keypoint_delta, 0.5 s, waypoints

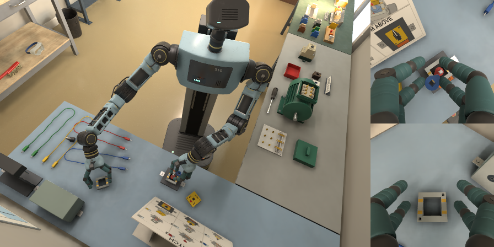R -302 1062 303, 24 71 -67, -94 0 -33, 72, tips 19 -44 131, 19 44 131, -19 44 131, -19 -44 131. L 58 987 326, -46 85 -26, -48 0 88, 19, tips 19 17 131, 19 -18 131, -19 -18 131, -19 18 131. Base. Camera 1119, 9 85 52, 99 -10 0

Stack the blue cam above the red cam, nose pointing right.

R500500501499500498499500500t500500500i500500500m500500500r500500500 L479520501497500516483500520t500500500i500500500m500504500r500497499 B500500500
